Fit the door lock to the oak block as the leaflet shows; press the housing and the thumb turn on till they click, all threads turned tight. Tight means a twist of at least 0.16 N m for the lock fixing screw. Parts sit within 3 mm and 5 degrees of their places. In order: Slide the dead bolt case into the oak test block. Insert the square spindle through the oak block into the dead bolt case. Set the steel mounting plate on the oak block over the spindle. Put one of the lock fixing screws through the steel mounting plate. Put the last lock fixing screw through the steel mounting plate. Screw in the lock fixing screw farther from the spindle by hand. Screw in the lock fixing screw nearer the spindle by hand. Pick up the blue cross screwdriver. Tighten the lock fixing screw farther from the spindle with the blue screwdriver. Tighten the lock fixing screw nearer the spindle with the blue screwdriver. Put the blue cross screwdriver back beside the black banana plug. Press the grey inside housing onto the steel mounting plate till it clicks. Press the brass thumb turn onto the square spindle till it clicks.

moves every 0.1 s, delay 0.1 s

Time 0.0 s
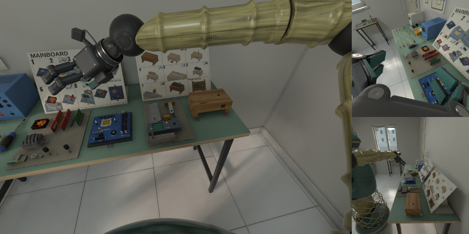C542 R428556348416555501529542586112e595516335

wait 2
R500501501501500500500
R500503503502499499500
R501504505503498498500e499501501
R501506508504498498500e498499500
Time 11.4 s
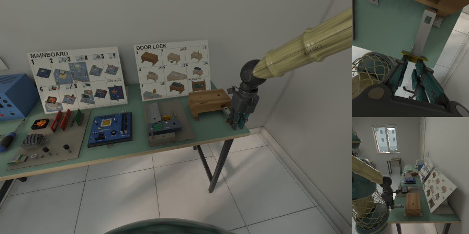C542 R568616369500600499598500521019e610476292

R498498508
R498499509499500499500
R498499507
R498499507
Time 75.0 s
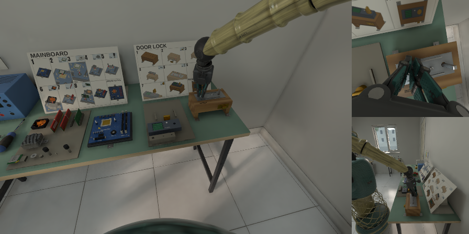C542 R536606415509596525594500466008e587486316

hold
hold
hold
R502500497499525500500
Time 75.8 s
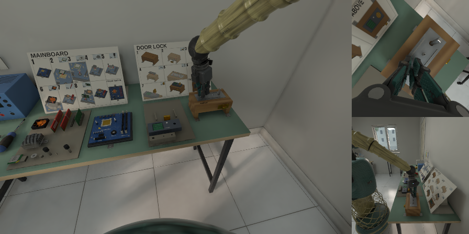C542 R538606413522597512547500412008e569482316

R500500492500560499500e458506506
R498500492500560498500e465508507
R497500493500556498500e472509507
R497500496500536499500e482506504
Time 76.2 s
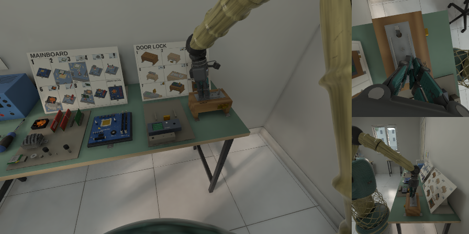C542 R538606409523597490462500408008e552484318

R498500499500514499500e493503502
hold
hold
hold
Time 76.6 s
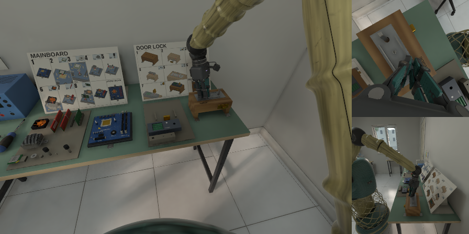C542 R537605409522596485442500418008e548485319

R499499500500499501510
R500499500500496501506e514500501
R501498502500478501500e524498500
R502498505500458501500
R501497507500447500500
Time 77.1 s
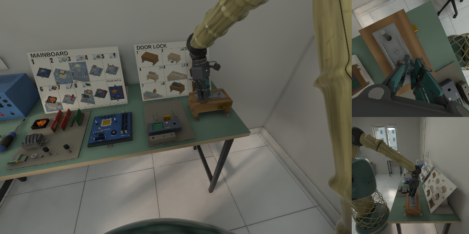C542 R538605409523597487454499411014e553485319

R499497507501442500500
R498499507501441501500
R498500507500440501500
R496500506500444501500e545504497
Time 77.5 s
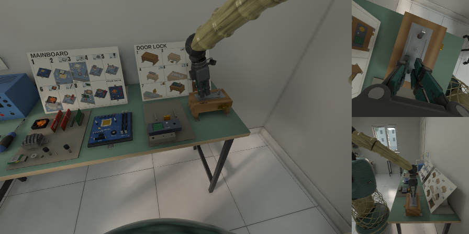C542 R538604412525597509534500406014e567483317

R495500505500450501500e537503496
R494500503501453501500e538507497
R494500502501451501500
R495501501500449501500
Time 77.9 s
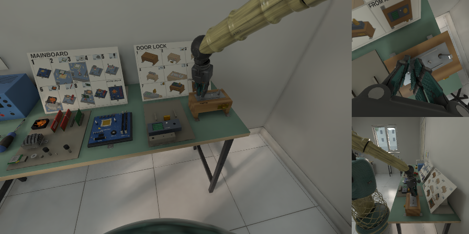C542 R536604415511597523591500458014e584485315

R494500500500449501500
R493500499500451501500
R493500498500452500500e544536506
R495500497500453501500e538537507
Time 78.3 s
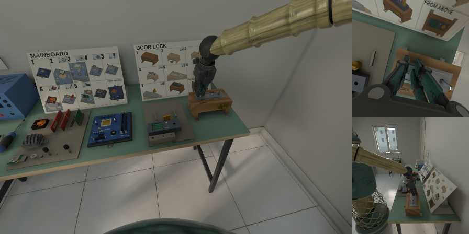C542 R533604415493597525595500530014e607498317

R495500496500454501500
R496500495500454501500
R497501494500453500500
R498501494500452500500
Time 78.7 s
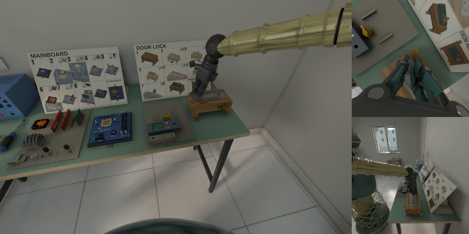C542 R531604413479597514554499584014e621514321

R498500494500451501500
R500500494499450501500
R501501494499449500500
R501501494500448500500e490519514
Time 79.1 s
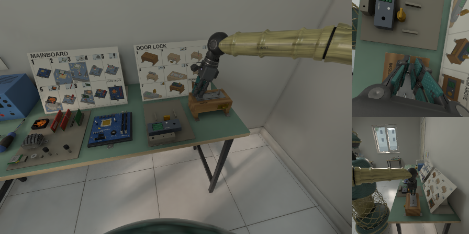C542 R531605410474597496484500599014e626529326

R502500494500447500500e487515514
R504500495500447500500e486514514
R506501496500445500500e484511514
R506502497500445499500
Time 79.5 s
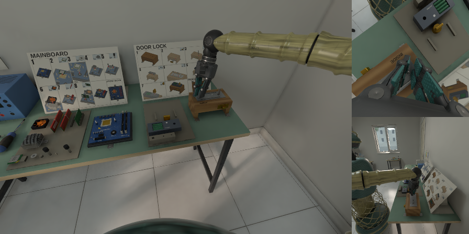C542 R532605408484597480419499559014e621536331

R506501499500446499500
R506502500500445499500
R506503501500447500486
R504502501500465499500
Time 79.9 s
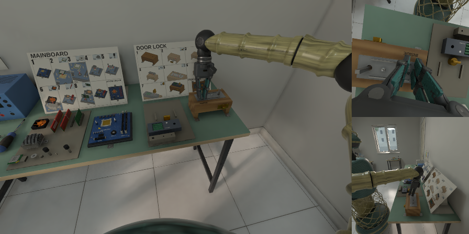C542 R535605407504597474402499482014e616540336

hold
hold
R500501500500500500500
hold
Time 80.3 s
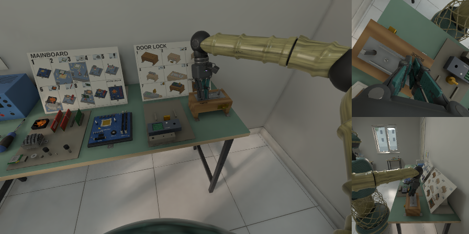C542 R536606408512597477412500453007e614540337

hold
R497500499500523500500
R494500498500546500500
R493500499500554500500
R492500500500555499500
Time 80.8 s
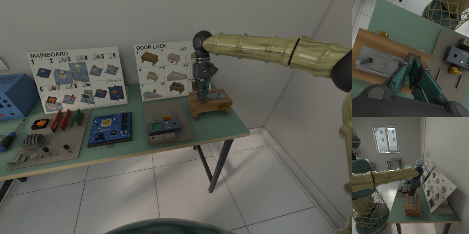C542 R535606407504597474401499483007e616540336

R492500502500556499500
R493500503500556500500
R493500504500555500500e513485487
R494500505499554500500e511481486
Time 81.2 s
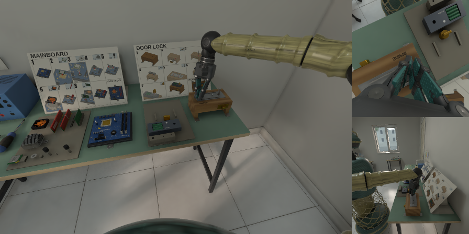C542 R532606408484597480420499560007e622537332

R495500506499552500500
R497500506500550499500
R498500506500549499500
R499500506500548500500
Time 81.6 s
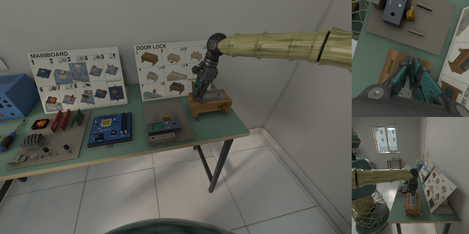C542 R530606410474597496485500599007e625529326

R500500506500547500500
R501500505499546500500
R502500505499547500500e478462490
R503500504499547499500e470459491
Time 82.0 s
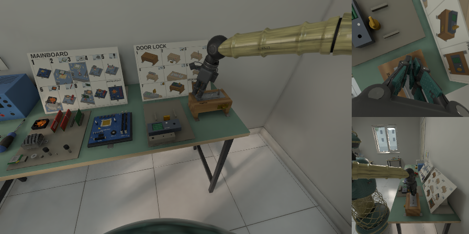C542 R531606413478596514552500585007e623516321

R504500503500547499500e464459492
R504500502500547499500e459460494
R505501502499548499500e453462495
R505501500499550499500e447465496
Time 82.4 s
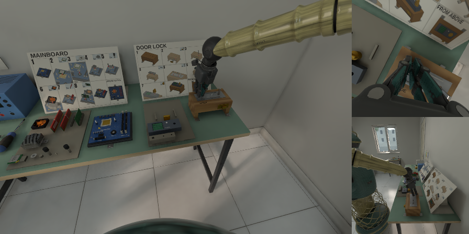C542 R533605415492596525595500532007e609499318

R506501499500552499500e444470496
R506501498500554499500e440475497
R506501496499557499500e439481499
R505500495499560499500
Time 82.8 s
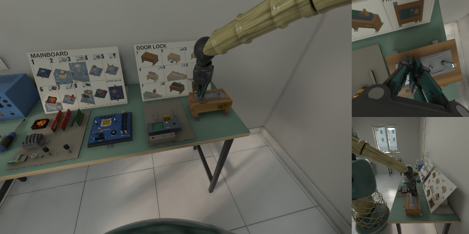C542 R536605415510597524591501458007e586486316

R504500493500561498500
R503500492500561498500
R501500492500560498500
R499500492500559499500e463504506
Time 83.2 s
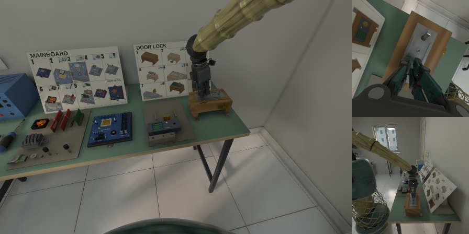C542 R538605412525597506523500403007e565483317

R498499492500560499500e467505505
R497499494500545499500e479505504
R498499497500521499510
R499499499500505499506
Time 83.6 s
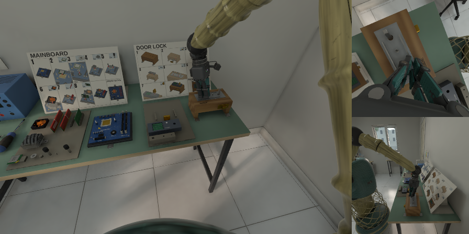C542 R538605409521597486446499416007e553485319

hold
hold
hold
R501499502500484500500
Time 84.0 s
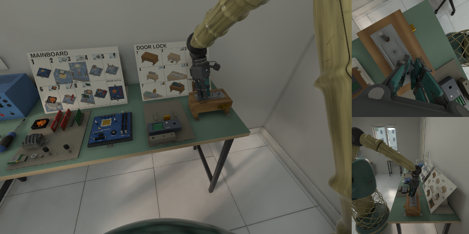C542 R537605409521597485442500418014e552486319

R502498505500460500500
R502498507501445501500
R501498507501440501500
R499498507500440501500e535494493
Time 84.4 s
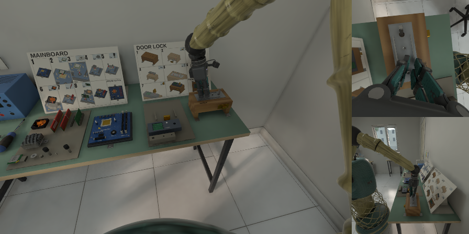C542 R538605411526597496488499401014e558484318

R496499507500440500500
R495500506501440500500
R494501505500440501500
R494500504500443501500
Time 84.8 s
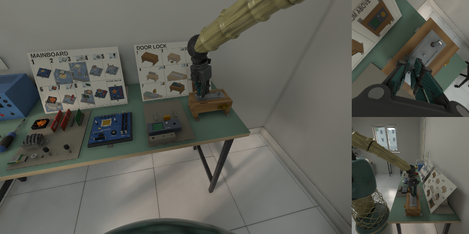C542 R537604414519596518570499429014e576483316

R494500502500446501500e557523501
R493500501500448501500e555528502
R493500499500450501500e553533505
R494501498500451501500e550537506
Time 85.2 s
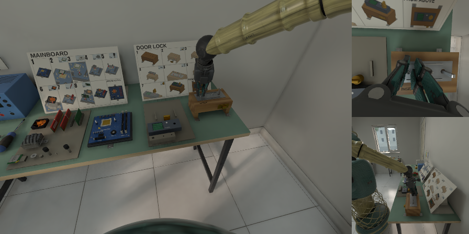C542 R534604415500597526600499503014e599492317

R494501497500452501500e544539507
R495500496500453501500e537540507
R496500496500454501500e530539508
R497501495499454501500
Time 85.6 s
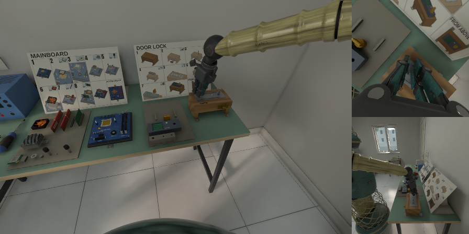C542 R531604414483597520574499568014e618508319

R497501495499454501500
R497501495500453501500
R499500494500453500500
R500500494500452500500
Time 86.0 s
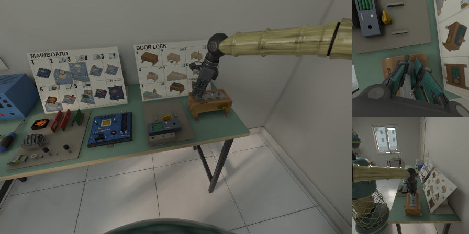C542 R530605411474597504514500599014e625524324

R501500494500450500500
R502501494500448500500
R503500494500447500500e486514514
R504500495500447500500e484510513
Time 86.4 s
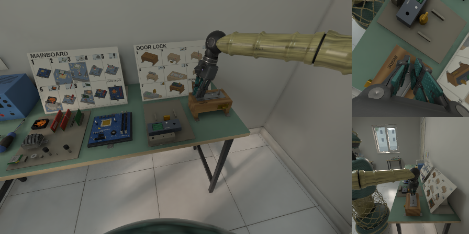C542 R531605409479597486443499582014e624535329

R505501496500446500500
R507502498500445499500
R507502500500445499500
R506503500500446499500
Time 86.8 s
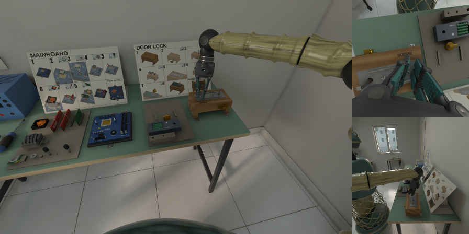C542 R534605407495597475401499516014e618539334

R505503501500452499486
R503502501500472499500
hold
hold
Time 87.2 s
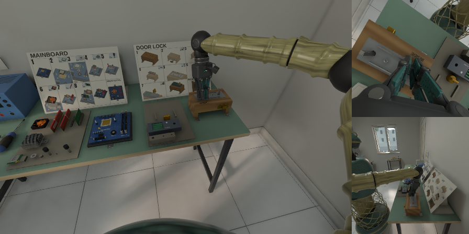C542 R536606408512597477411499454008e614541337

hold
hold
R497500499500523500500
R494500498500545500500
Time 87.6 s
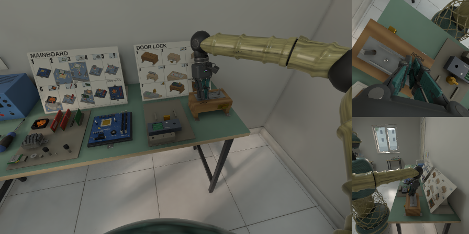C542 R536606408511597477410500456008e614540337

R493500499500554500500
R492500500500555499500
R492500502500555499500
R493499503500555500500
